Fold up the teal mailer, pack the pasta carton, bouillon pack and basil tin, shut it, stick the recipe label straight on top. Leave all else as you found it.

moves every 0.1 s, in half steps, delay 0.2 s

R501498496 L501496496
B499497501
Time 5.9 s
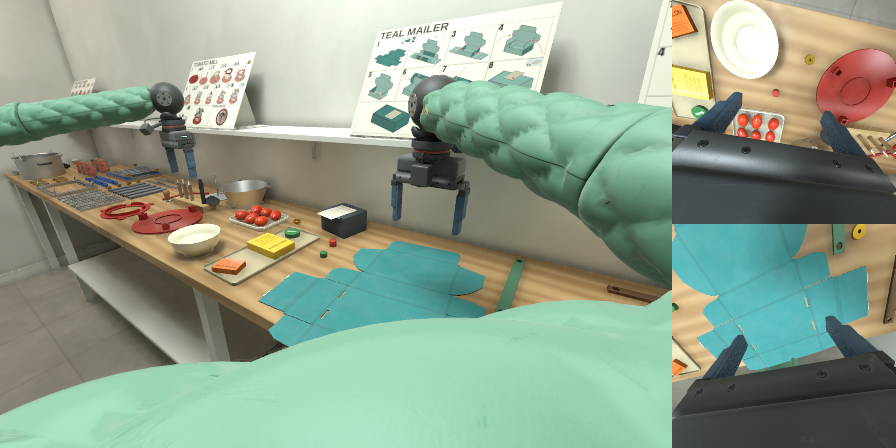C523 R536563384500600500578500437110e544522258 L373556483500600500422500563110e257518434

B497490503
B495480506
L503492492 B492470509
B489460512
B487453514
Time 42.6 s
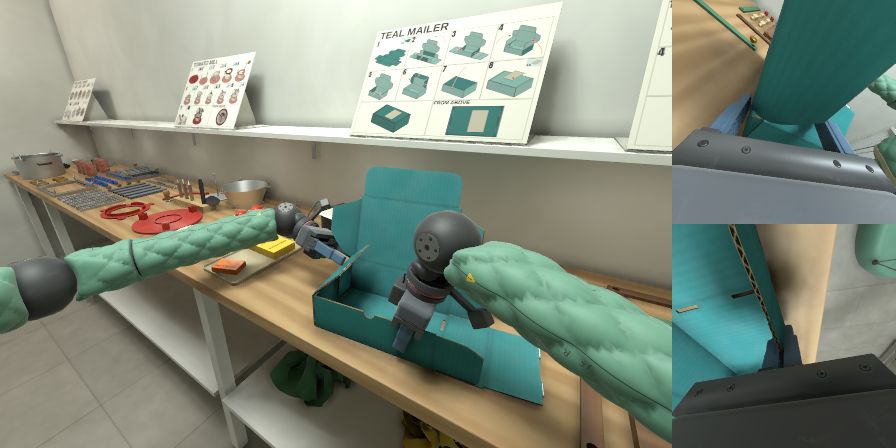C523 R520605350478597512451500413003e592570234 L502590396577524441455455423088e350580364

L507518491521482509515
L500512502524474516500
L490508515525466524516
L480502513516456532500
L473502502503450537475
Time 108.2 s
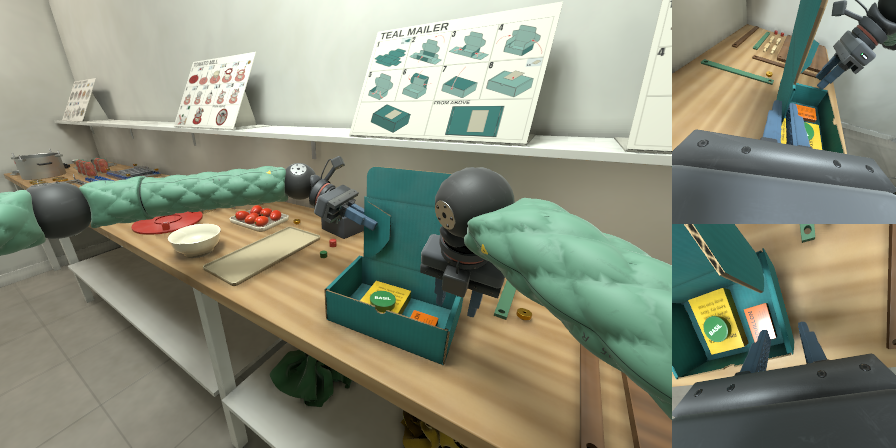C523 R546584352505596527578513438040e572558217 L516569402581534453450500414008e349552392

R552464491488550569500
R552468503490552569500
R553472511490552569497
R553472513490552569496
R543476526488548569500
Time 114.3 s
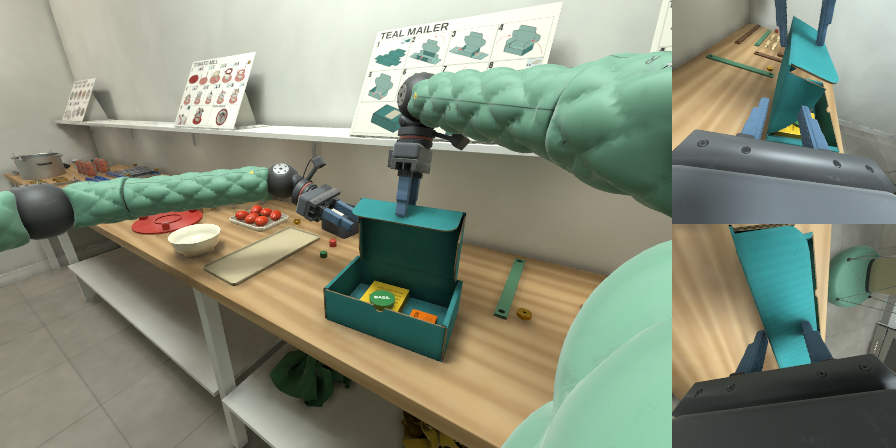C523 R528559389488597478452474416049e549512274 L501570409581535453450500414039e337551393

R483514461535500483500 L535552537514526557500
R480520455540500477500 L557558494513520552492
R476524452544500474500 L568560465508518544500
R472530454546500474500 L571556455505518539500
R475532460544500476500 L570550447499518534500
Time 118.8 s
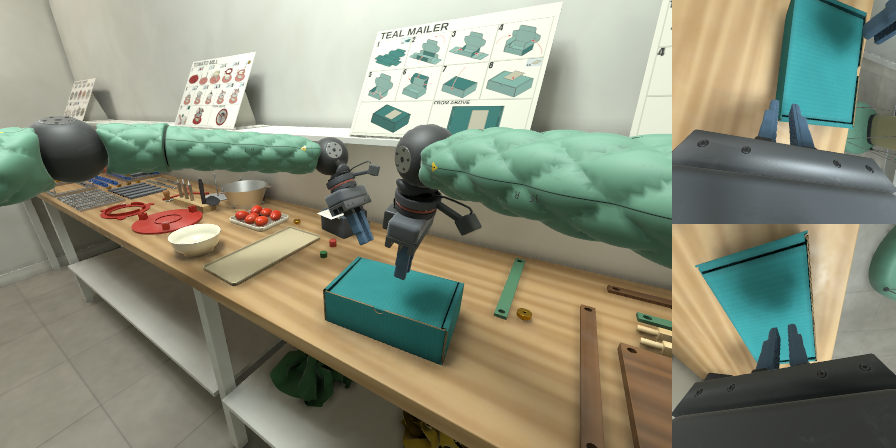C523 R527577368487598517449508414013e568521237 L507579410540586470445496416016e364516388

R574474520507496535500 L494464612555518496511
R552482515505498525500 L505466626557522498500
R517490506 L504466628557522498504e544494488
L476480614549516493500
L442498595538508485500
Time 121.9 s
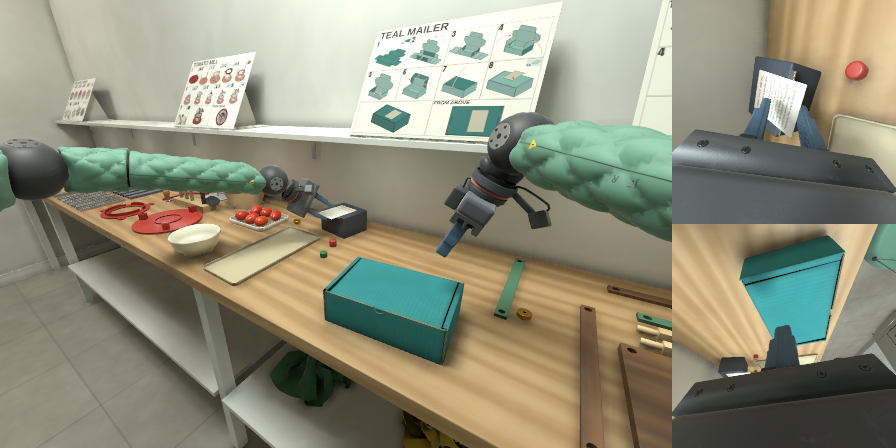C523 R541571373464591521450500413000e570528234 L485591481570561538454579459016e341531393

L500500498500500500500
hold
hold
L497492495
L495478495
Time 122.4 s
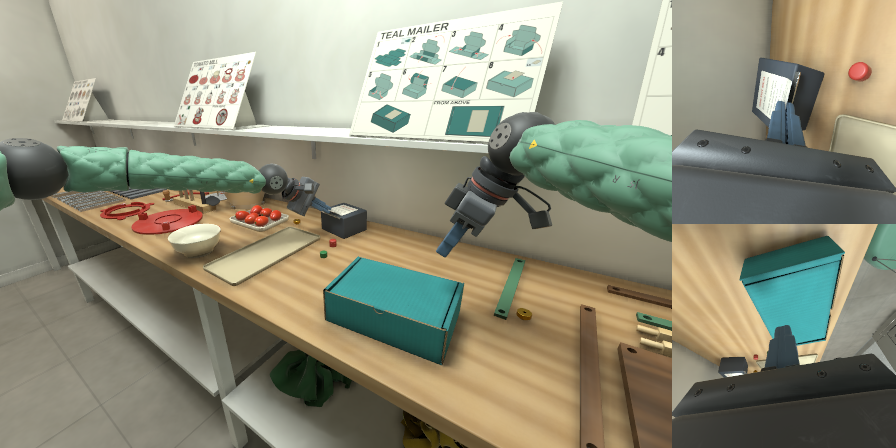C523 R542571372464591521450500413000e570528234 L486589482571559539455580460001e342531393

L491452491
L490426484e506472497
L500406468e511456495
L514400443
L512430417500494500500
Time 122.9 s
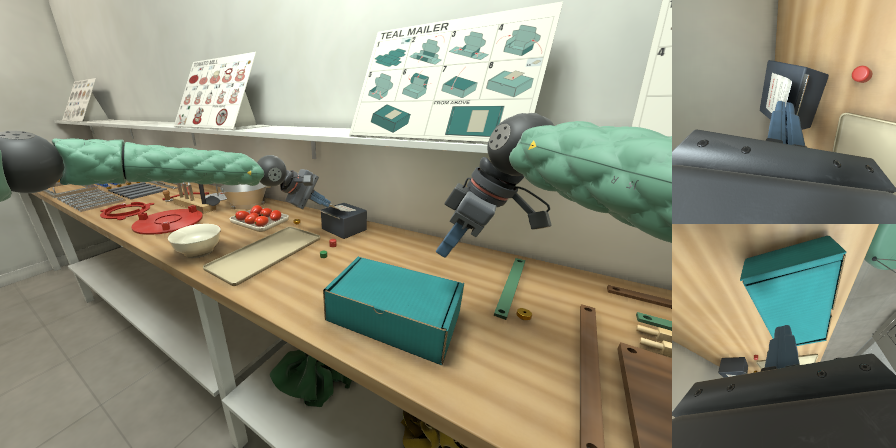C523 R542571373464591521450500413000e570527234 L486579480570560538454579459000e339521392

L502464399500490500500
L496482386500488500500
L493488380500488502500
L491494378498488502500
L491496380498488500500
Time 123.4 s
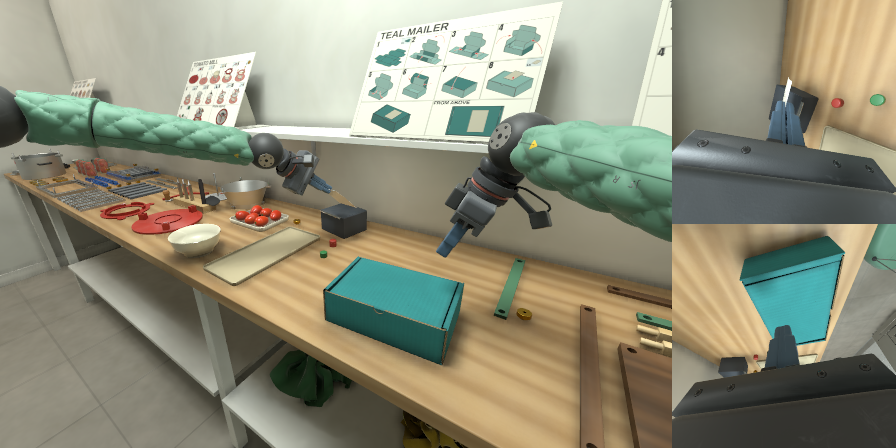C523 R542572372464591521450500413000e570528234 L488566455567560544457580457000e334500387

L493496380498488500500
L493494380498488500500e506502501
L494494382500488500500e516496498
L495492376500488500500e525492497
L493492376500486502500e531492498
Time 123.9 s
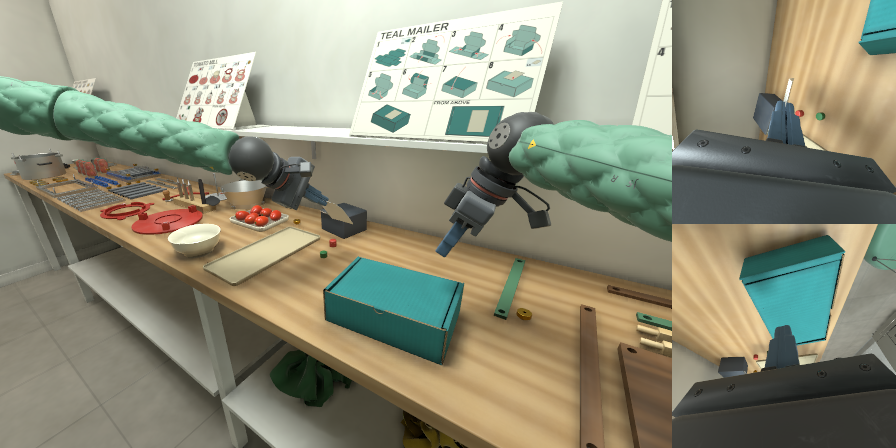C523 R541572373464591521450500413000e570528234 L486564424562560550463579452000e329497386

L492492382498486502500e539492497
L498494385498488500500e545492496
L510496388500490500500e563492495
L548502416500494500500e592498495
L589508444e618508492
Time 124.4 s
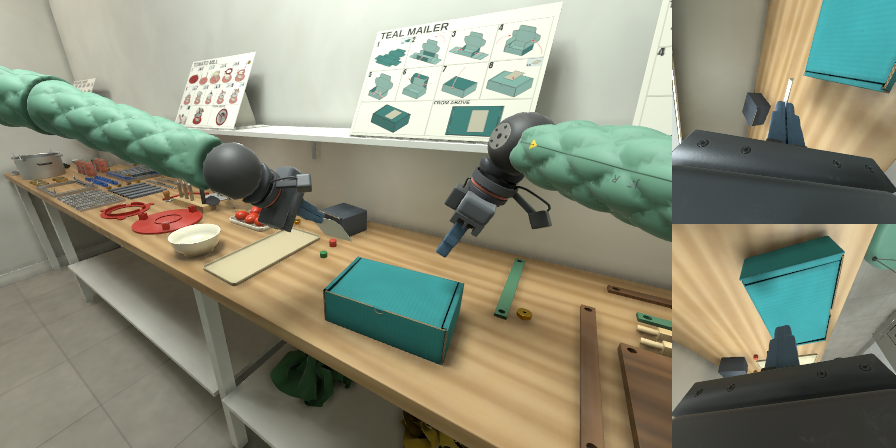C523 R542572372464591521450500413000e570528234 L485563392556560557469579448000e338492385

L607512454e631514486
L609510455
L610506453500500500500
L603508456e619526474
L573512468e590524478
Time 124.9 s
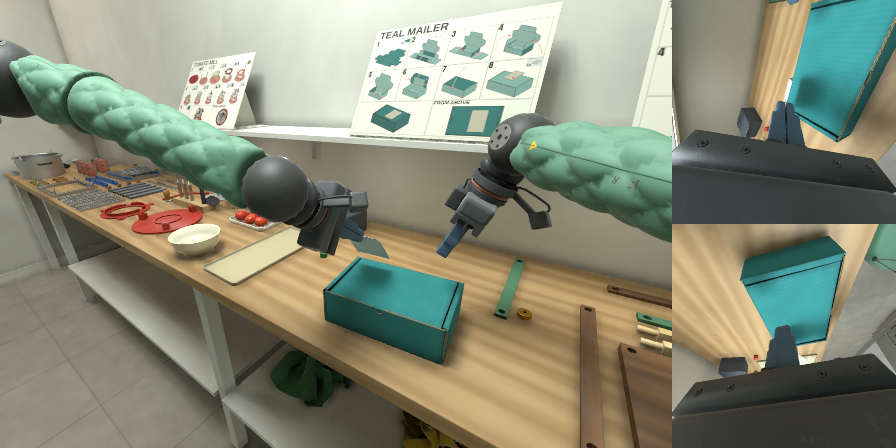C523 R542572373464591521450500413000e570527234 L510566377554560558469579447000e368493380

L541514484
L513510496
hold
hold
hold
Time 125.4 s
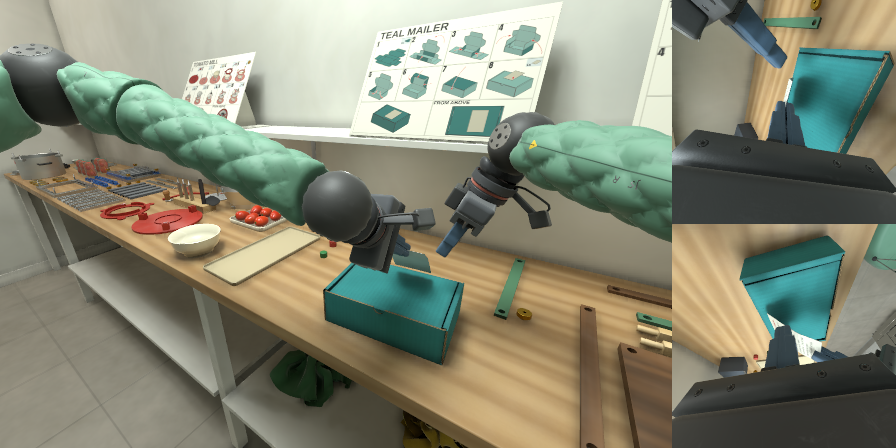C523 R541571373464591521450500413000e570527234 L525569371554560558469579447000e380496377

R486506512493500489500 L500512502500502500500
R474516529487500476500 L497528504500504500500
R464520537484500471500 L487542492
R464520537482502469500 L479546475500502500500
R467518534484502471500 L480546467e518532503
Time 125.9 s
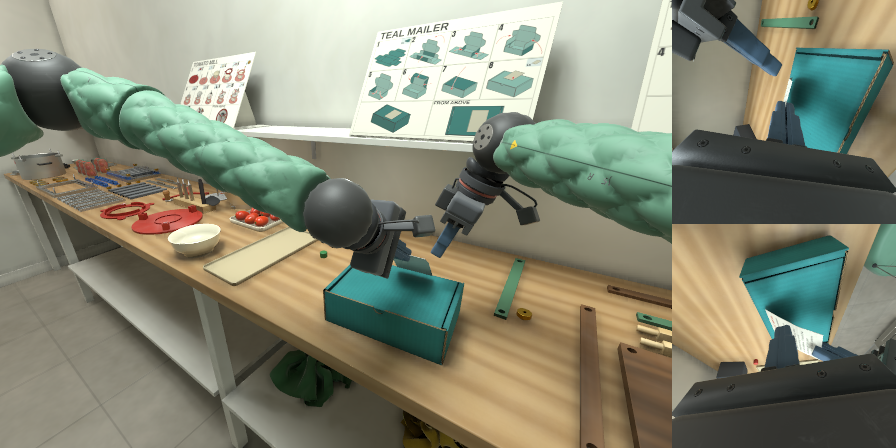C523 R538574376474595515450500413000e566524244 L525574371555561557468579447000e380500378

R470518530486500474500e460480581 L484544471e518530503
R480534515490500482500e474500557 L491536481
R490550503e487520533 L493528489
R497554495 L497514495
R496542497 L496502497
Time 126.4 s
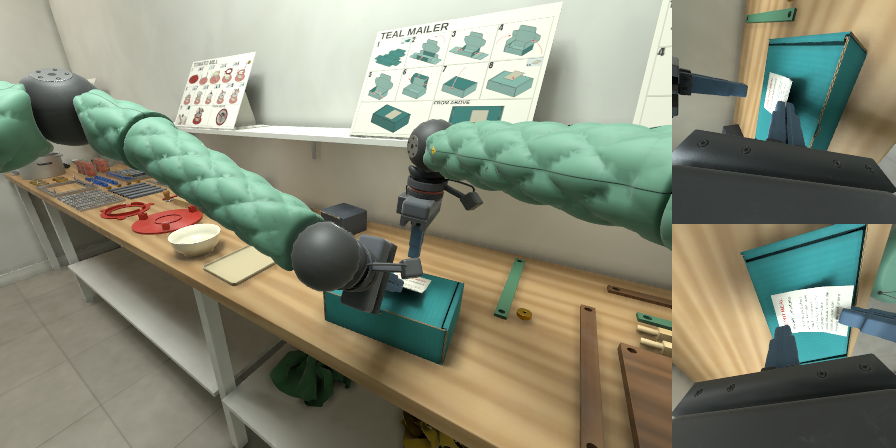C523 R532583384494600503449500414000e560520257 L521586365556561557468579448000e383505379

R496530499 L496494499
R496520499
R496510499
hold
hold
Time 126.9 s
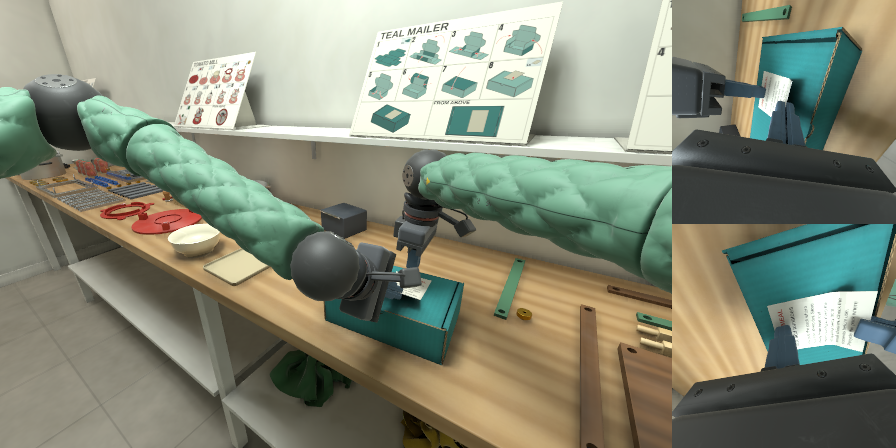C523 R532592384494600504449500414000e560524258 L521587365556561557468579448000e382506379

R498504500 L496498499500498500512
R498506500 L493494495500498500515
L471482474498498502500
L446470452495498503510
L430462452491498507500e465470505
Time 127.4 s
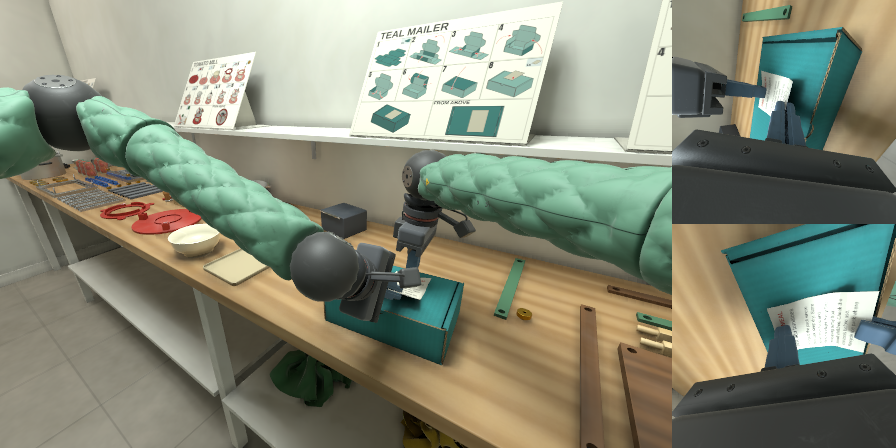C523 R532592384494600503449500414000e560524258 L520587364555561557468579447015e381505379

R496504497 L424460469489498509510e451464507
R493490491 L421458503489498509500e432468513
R488476482 L417462529490500511509
R480478471 L418460541490502511500
R477494464 L416460541490502511509e408480511
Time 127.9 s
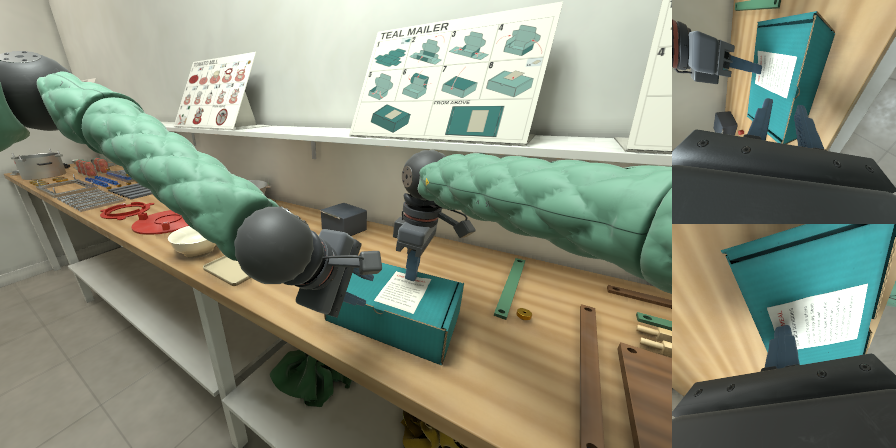C523 R531591383494600503449500414000e561523256 L501577358551568553464572441041e364495382

R484512473 L415460543490502511500e406480507
R493522489 L419462541490502513510e413484504
R498518498 L419462545490502513500e413490502
R498502498 L423464542490502511500e417492500
R495488491 L452478524
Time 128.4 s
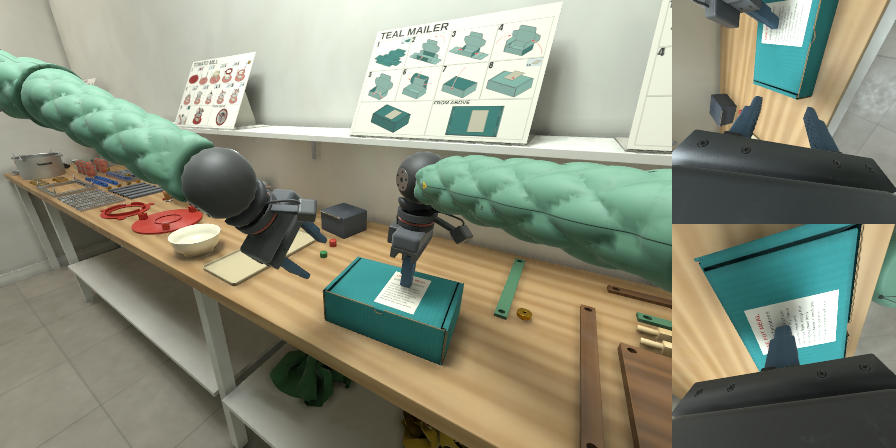C523 R528592377494600504450500414000e563524253 L479567370544578545456563436060e337488383

R488474482 L481490509
R482478469
R479496463 L499496496
R485514476
R491522491
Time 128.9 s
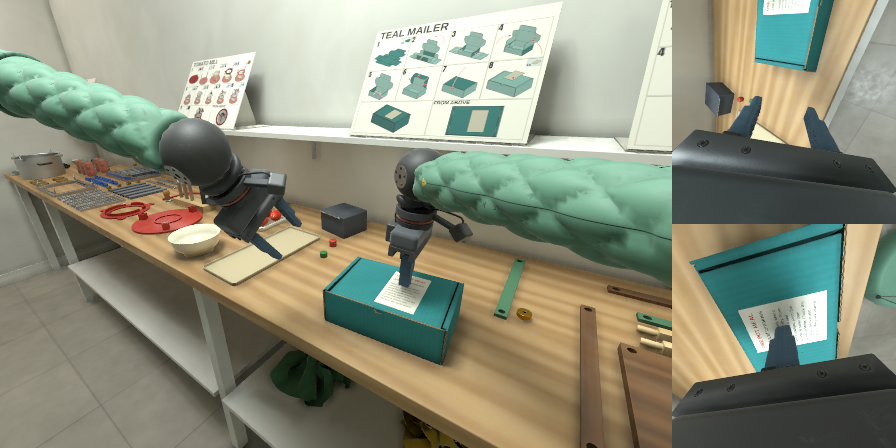C523 R525590372494600504449500414000e564523248 L471564374542581542453559434060e330487383

R496518499
R496502499
R493488493
R488472482
R482476471
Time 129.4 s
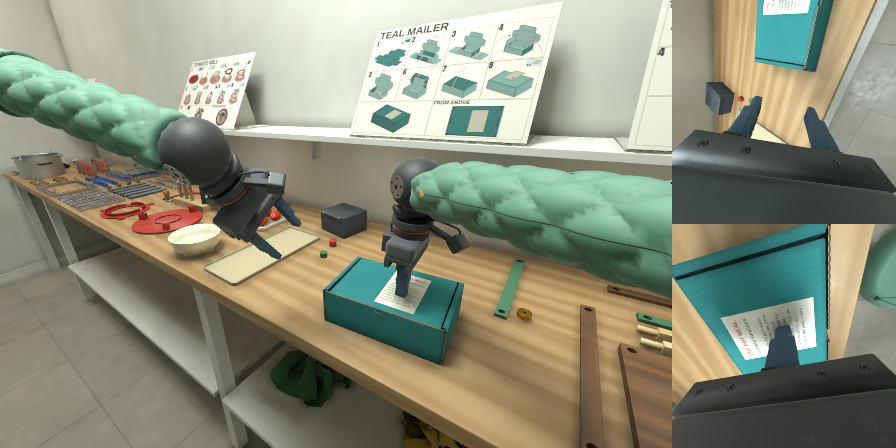C523 R524592370494600504449500414000e565524248 L471564374542581542453559434060e330487383

R479492465e504496488
R483514475
R493524491
R498520500
R498506500
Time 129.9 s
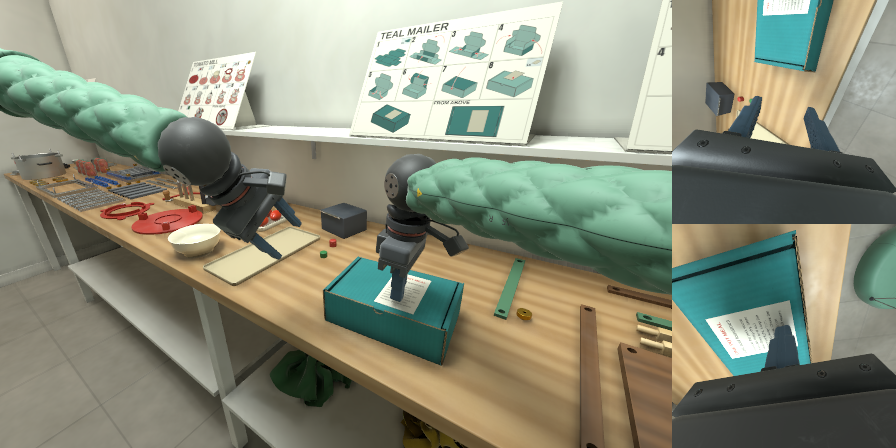C523 R520592364494600504450500414000e566523244 L471564374542580542453559434060e330487383

L498498500
hold
hold
R498478500 L498498498500500500530
R501452494500498500523
R518436474508494497500
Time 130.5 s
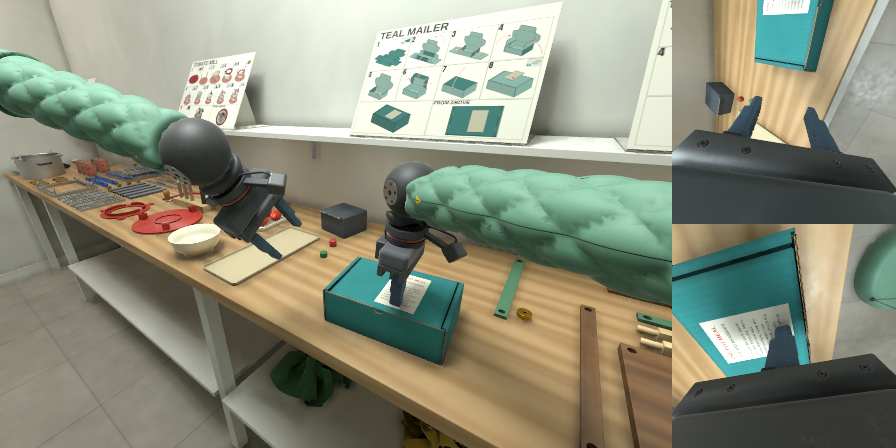C523 R520593364494600503450500414000e566523244 L471564374541581542453559434060e331487383

R533434450515488494540
R543436437517486492527 L496494497
R543440437517484492528e518492418
R545442440517484492500
R543442441517484492524
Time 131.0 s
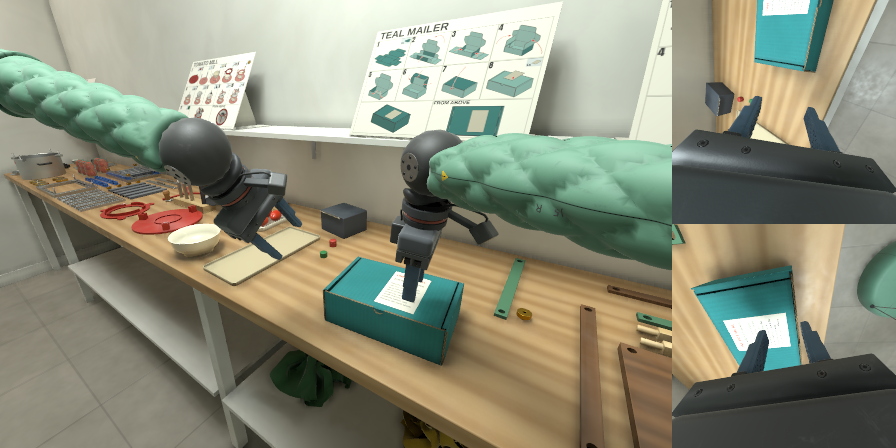C523 R528577354497599514457511410055e571519224 L471564374541580542453559434063e330487383

R543440441517484492500
R540444443515486492500
R523464463509492495500
R506486487
hold
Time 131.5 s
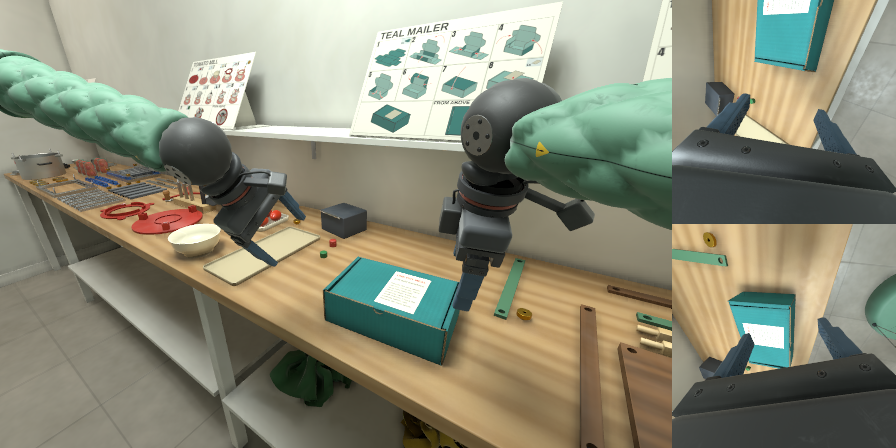C523 R540563339501596529471528408090e573520201 L471564374541581542453559434090e330487383

R498498502500500500500
hold
hold
L499494496
R496496497 L499496496
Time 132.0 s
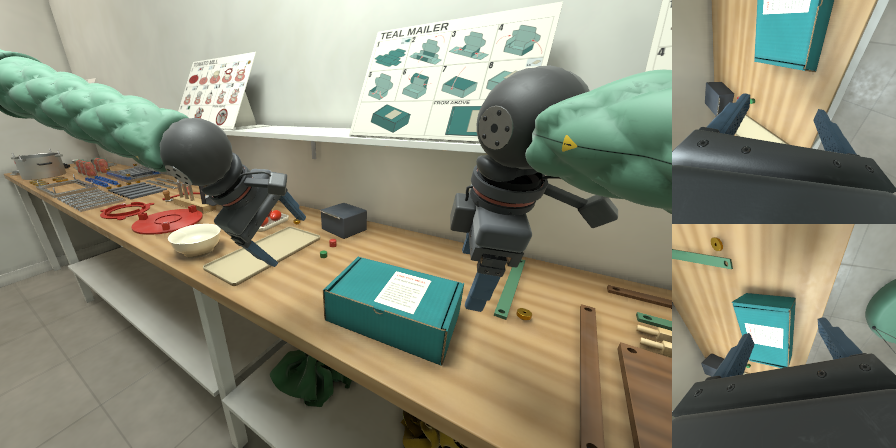C523 R540563338501596529472528408090e573520201 L471564374541581542453559434090e330487383

hold
L496498499
hold
hold
hold
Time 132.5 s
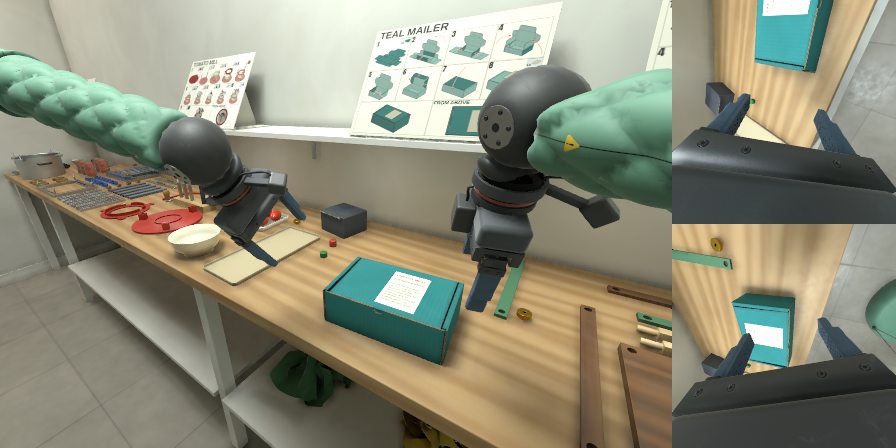C523 R540563338501596529472528408090e573520201 L471564374541581542453559434090e330487383

hold
hold
hold
hold
hold
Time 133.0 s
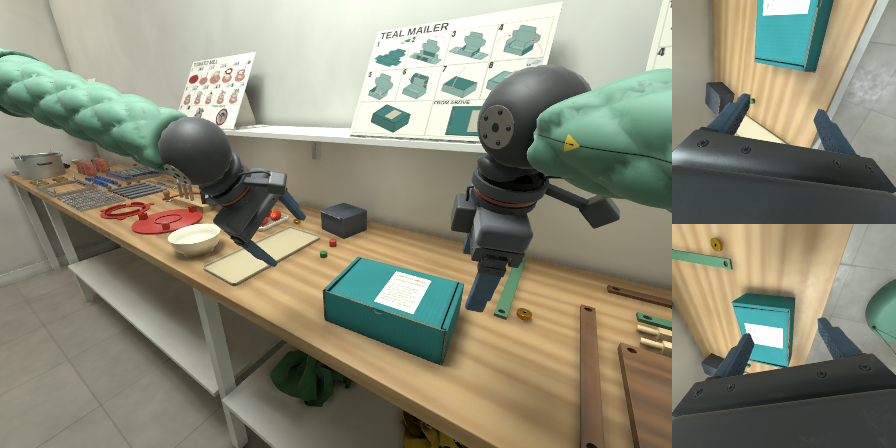C523 R540563338501596529472528408090e573520201 L471564374541581542453559434090e330487383

hold
hold
hold
hold
hold
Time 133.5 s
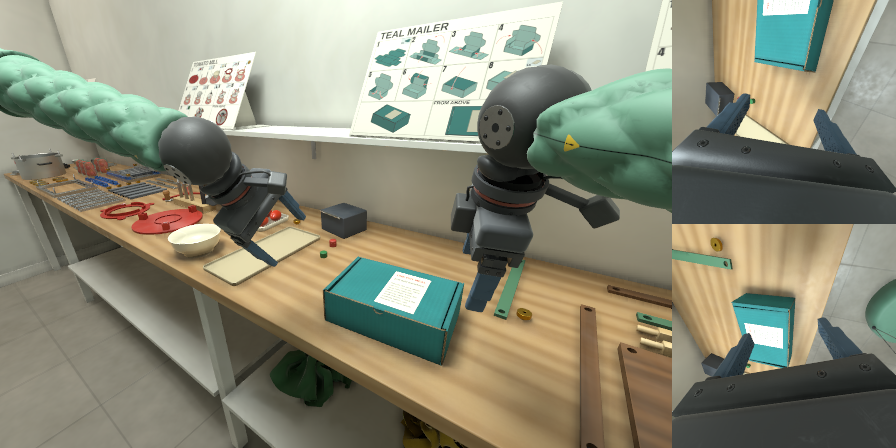C523 R540563338501596529472528408090e573520201 L471564374541581542453559434090e330487383

done
